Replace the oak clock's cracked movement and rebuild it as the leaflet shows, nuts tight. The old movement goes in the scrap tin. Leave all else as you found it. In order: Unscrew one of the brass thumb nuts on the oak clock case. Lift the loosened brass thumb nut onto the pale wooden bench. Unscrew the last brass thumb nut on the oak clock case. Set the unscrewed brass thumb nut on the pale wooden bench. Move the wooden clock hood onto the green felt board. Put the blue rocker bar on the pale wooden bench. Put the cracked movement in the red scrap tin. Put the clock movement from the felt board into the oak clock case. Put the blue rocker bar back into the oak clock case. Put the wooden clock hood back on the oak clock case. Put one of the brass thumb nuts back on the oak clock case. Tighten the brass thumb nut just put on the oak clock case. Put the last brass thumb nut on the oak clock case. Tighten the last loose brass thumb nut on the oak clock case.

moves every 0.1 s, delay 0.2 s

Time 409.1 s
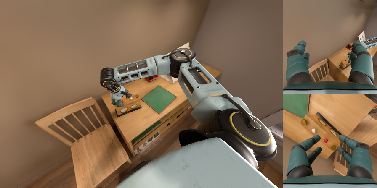C548 R470618344510597522466524409045t518469631i519530631m481530631r481470631e539550337 L405528286508514599600501492111t519566631i519434631m481434631r481566631e387583191 E467548

R529487479503459481500
R523489483502467483500
R517492488501477487500
R510495493500486492500
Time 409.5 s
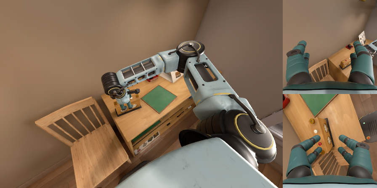C548 R480612336516593534521530407045t518469631i519530631m481530631r481470631e543544337 L405528286508514599600501492111t519566631i519434631m481434631r481566631e386583191 E467548

R506498496500493496500
R503499498
hold
hold
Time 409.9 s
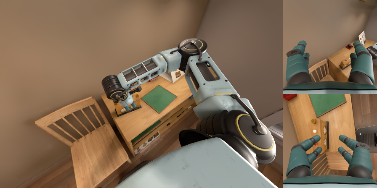C548 R484611334518591537539528412045t518469631i519530631m481530631r481470631e544542337 L405528286508514599600501492111t519566631i519434631m481434631r481566631e386583191 E467548

hold
hold
hold
hold
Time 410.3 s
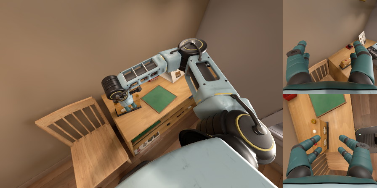C548 R484610334518591537539528412045t518469631i519530631m481530631r481470631e544542337 L405528286508514599600501492111t519566631i519434631m481434631r481566631e386583191 E467548

hold
hold
hold
